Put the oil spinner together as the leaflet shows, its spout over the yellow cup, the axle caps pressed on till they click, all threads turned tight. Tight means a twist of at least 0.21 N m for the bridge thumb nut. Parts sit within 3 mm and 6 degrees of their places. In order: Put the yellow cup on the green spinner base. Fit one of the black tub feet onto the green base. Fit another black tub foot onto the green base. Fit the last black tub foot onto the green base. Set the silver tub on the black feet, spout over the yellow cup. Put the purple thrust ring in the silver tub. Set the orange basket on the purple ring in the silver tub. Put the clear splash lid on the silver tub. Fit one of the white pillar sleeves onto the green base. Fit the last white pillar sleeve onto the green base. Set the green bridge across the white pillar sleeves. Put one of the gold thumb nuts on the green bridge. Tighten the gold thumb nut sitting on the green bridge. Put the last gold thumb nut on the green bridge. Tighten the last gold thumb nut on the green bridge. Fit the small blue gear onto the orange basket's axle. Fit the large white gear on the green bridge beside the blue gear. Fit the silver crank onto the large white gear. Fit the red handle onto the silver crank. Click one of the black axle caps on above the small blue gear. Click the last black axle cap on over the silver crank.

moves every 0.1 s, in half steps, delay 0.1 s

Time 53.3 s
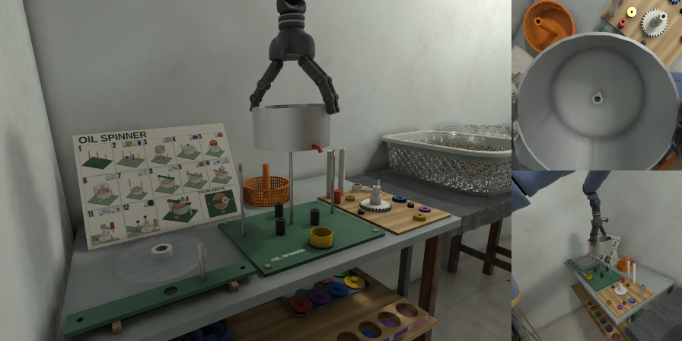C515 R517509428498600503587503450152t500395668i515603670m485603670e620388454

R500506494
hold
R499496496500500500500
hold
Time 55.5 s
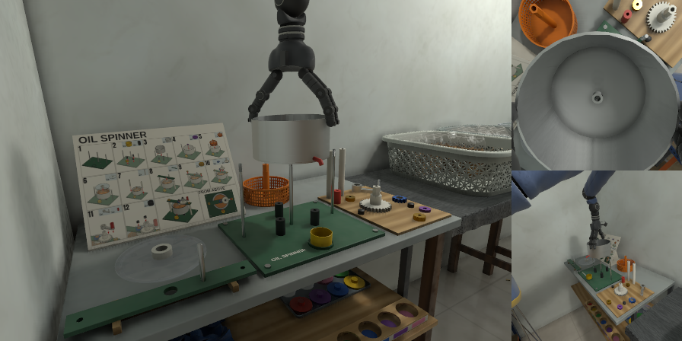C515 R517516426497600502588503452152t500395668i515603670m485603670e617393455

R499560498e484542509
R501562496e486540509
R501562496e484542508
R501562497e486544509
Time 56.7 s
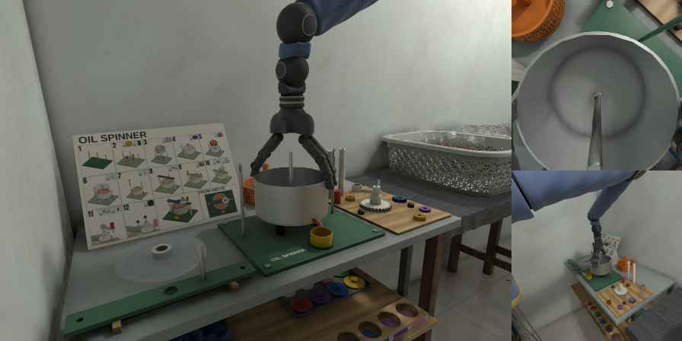C515 R517552426497600502588503453152t500395668i515603669m485603669e609414459

Rt500497497i500503497m500503497
R499496498t500496497i500505497m500505497
Rt500494496i500506496m500506496
R501494497i500505497m500505497
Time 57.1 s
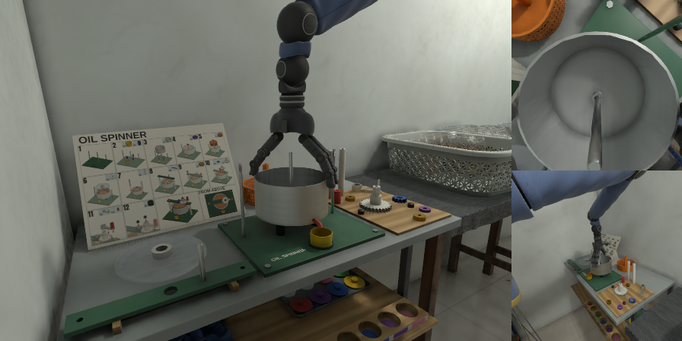C515 R517552426497600502588503453152t500392665i515607667m485606667e609414459

R501476497i500504498m500504498
R501456496t500498499i500502499
R501448496t500499499
R501456497t500499499m500500499
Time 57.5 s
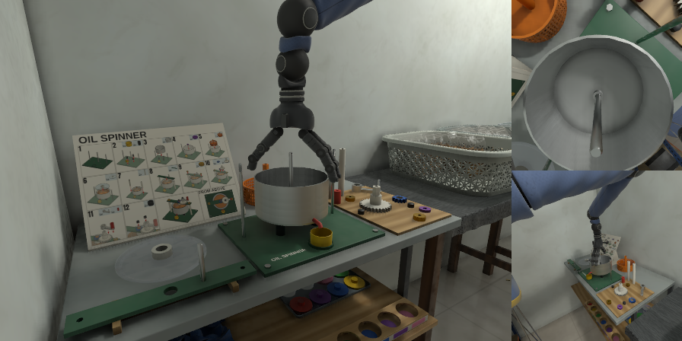C515 R517547426497600502588503453152t500387662i515612664m485612664e610411459

R499474498
hold
hold
hold
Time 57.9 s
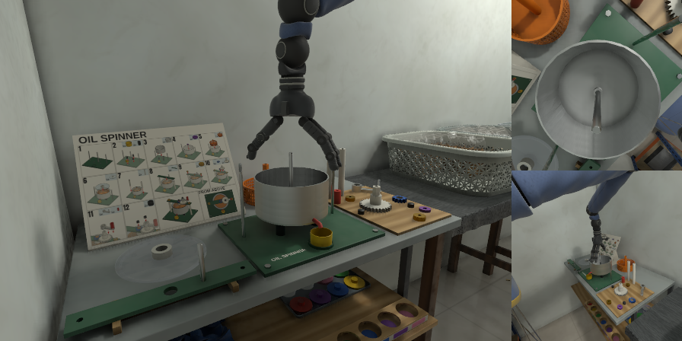C515 R517542426497600502588503453152t500386661i515612664m485611664e611408458

hold
Rt500503503i500497502m500499502
Rt500510508i500490507m500492507
Rt500518513i500483512m500485512
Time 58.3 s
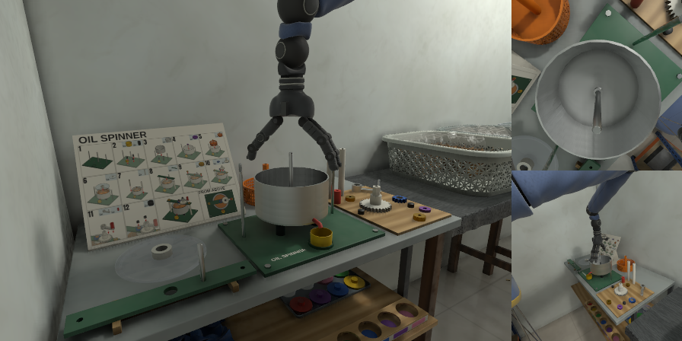C515 R517542426497600502588503453152t500389664i515609666m485610665e611408458

Rt500520512i500484511m500483511
Rt500513509i500486509m500485509
Rt500506504
hold
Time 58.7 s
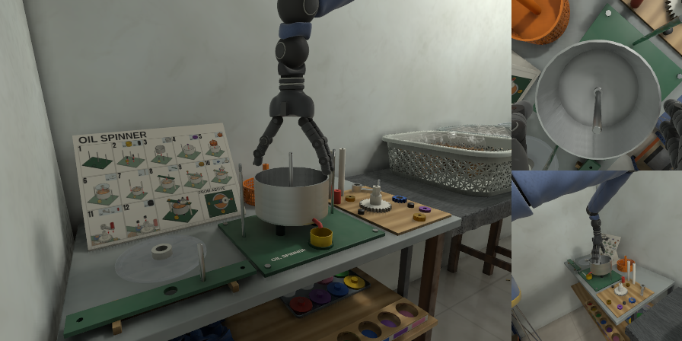C515 R517542426497600502588503453152t500407676i515593677m485593677e611408458

hold
R501470497e508482497
R503440497e515464495
R514412498e531452498
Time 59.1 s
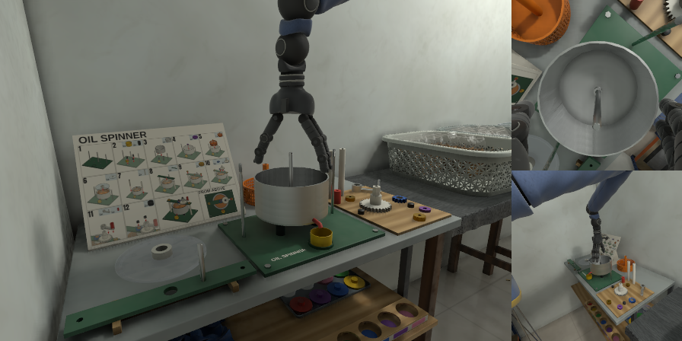C515 R517538426497600502588503453152t500408677i515590678m485590678e612407458

R530404501t500504500i500496500m500496500e547450503
R557416507500498500500t500512500i500488500m500488500e570456513
R582442511497494499500e585470521
R595474513496488499500t500510499i500490499m500490499e592492529
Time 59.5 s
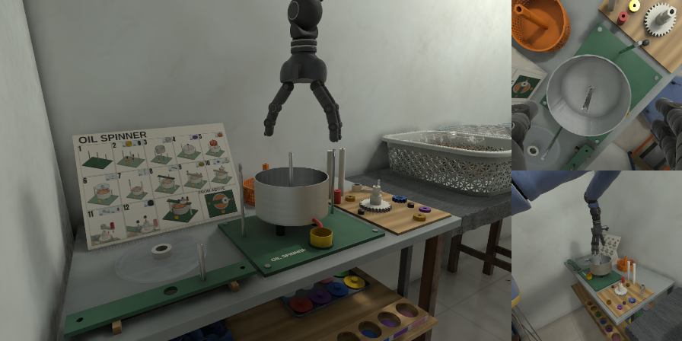C515 R529519428496600502589504455140t500418677i515580679m485580679e628394460

R597502514496484499500t500507499i500490499m500490499e592506531
R599520514495484497500t500507500i500489500m500489500
R599528512497486497500t500506500i500488500m500488500
R597530512497488499500t500507500i500488500m500488500
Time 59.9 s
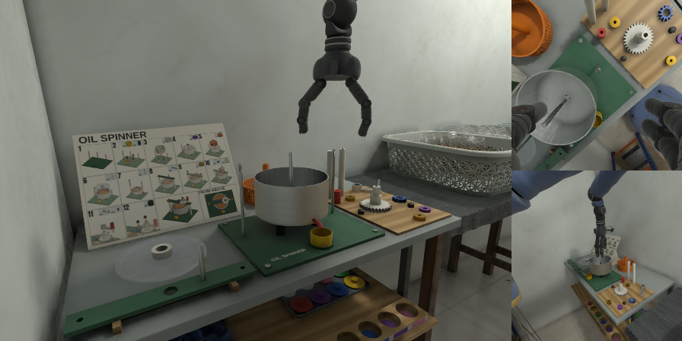C515 R547522431496600499593503464121t500426677i515569678m485569678e643395465

R597530512497490499500t500507500i500488500m500488500
R599528512497490499500t500508500i500488500m500488500e590528519
R597528512497488499500t500508500i500488500m500488500e594526516
R597530512497488499500t500509500i500488498m500488498e597536514
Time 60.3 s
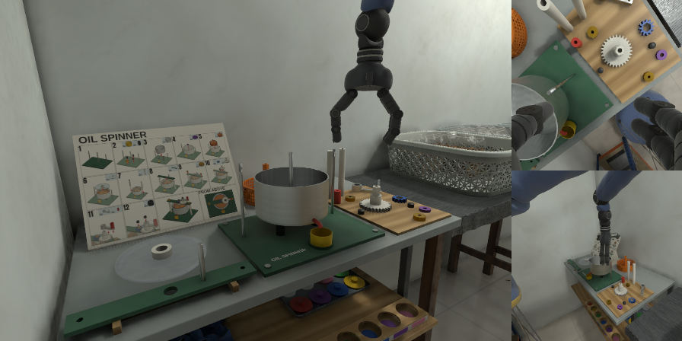C515 R568529434496600497596502472098t500434677i515555678m485555678e663401469

R597530512497490499500t500509500i500488492m500488492e607564517
R597530512497490499500t500510500i500488487m500488487e612570514
R595534513497488499500t500510500i500488485m500488485e602556504
R590540510496484499500t500509498i500489489m500489489e598546497
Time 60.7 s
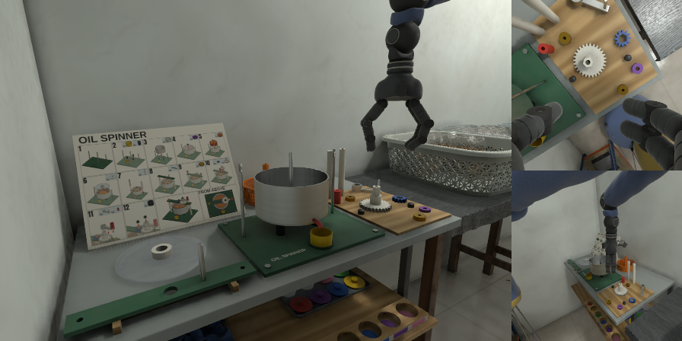C515 R589536437497600494598502480071t500445677i515539668m485539668e686411472

R585548510496484499500t500511490i500490494m500490494
R576560509497488499500t500512485i500498498m500498498
R568572507499494498500t500512485i500496500m500496500
R552582506t500511490i500498500m500498500e539548498
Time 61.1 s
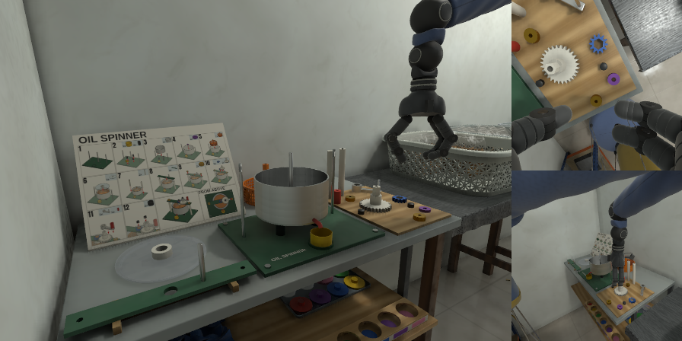C515 R607548440497600491599502490047t500460666i515529660m485529660e704422471

R539590504t500508495e523546501
R523594501t500504501e504544505
R515594499t500497504i500497499m500497499e490542508
R506576498t500495502i500499500m500499500e494548506
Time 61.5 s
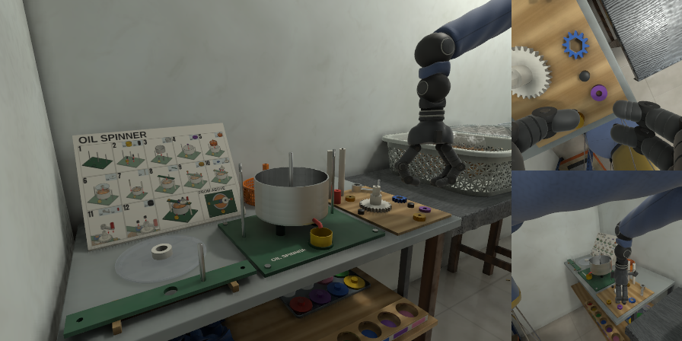C515 R614568441498600491600501490036t500469659i515527660m485527660e708431472

R502556499t500504498e501546504
R501528497t500505497i500501500m500501500e506534500
Rm500501500e510512499
hold
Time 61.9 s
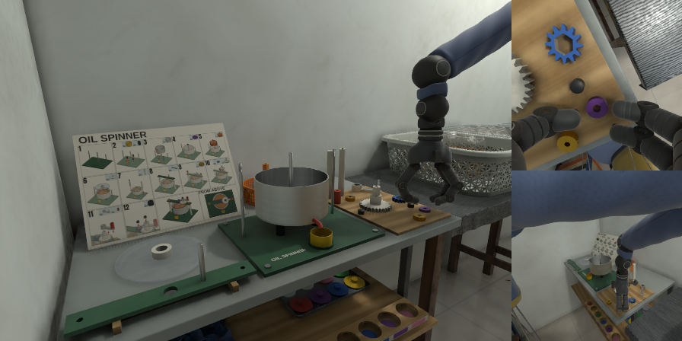C515 R615579441499600491600501490033t500471659i515526660m485526660e706439473

Rt500501500
hold
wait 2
R499496498
hold
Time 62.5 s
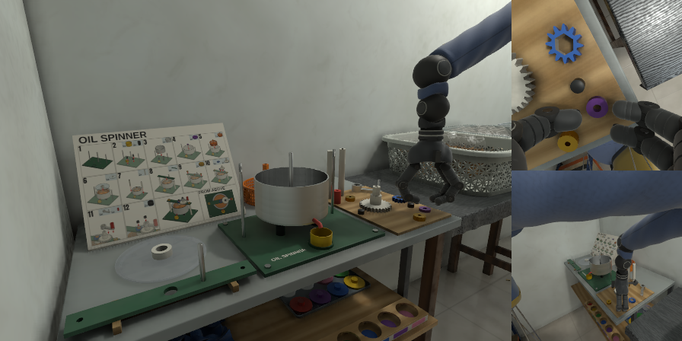C515 R614578441498600492600501490033t500472659i515527660m485527660e707439473

hold
R499498498
hold
R499508498e502516499
R499526498e506534500
R502534499500498500500t500508500i500492500m500492500e506538500
R502520499t500512500i500488500m500488500e508530499
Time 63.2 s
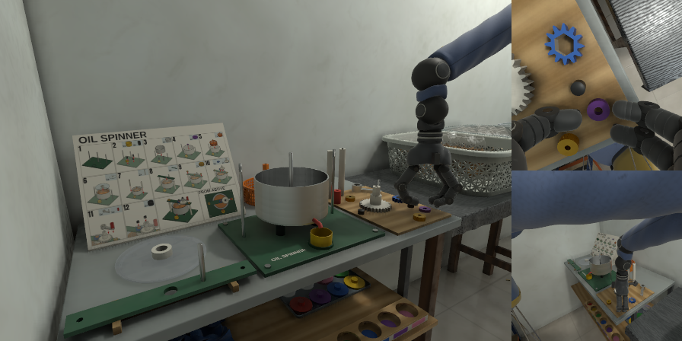C515 R614581442498600492600501490033t500472659i515527660m485527660e706442473

R501506497t500511500i500488500m500488500e510518499
Rt500498499i500501500m500500499e510510499
R499500496t500499497i500501499m500501498
Rt500501497i500500498m500500498
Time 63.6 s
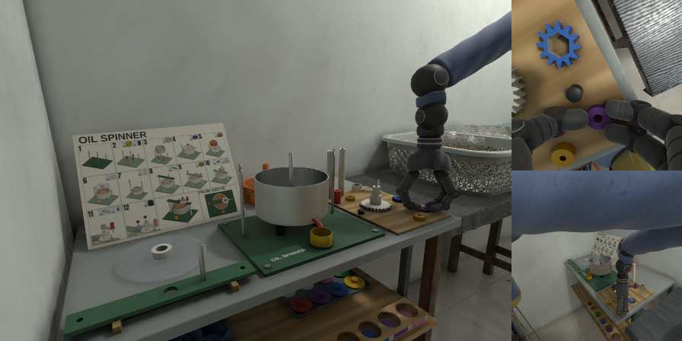C515 R614584442498600492600501491018t500479660i515519661m485519661e707446473

Rm500499499
Rt500503500i500497500m500497500
hold
Rt500503499m500497499
R499494496t500504498i500496499m500496498e512510498
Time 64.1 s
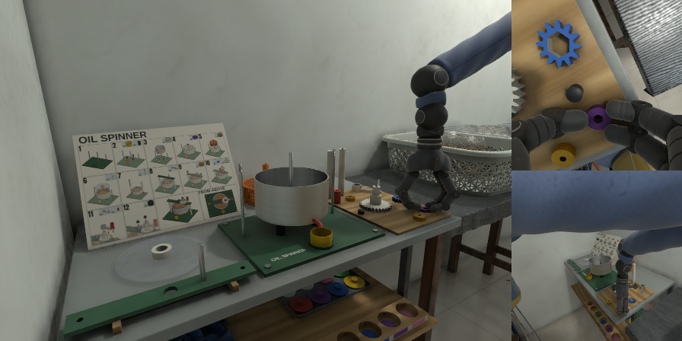C515 R614584442498600492600501491018t500479658i515519659m485519660e707446473

R499478496e518506496
R501454497
R495428497
R485408494
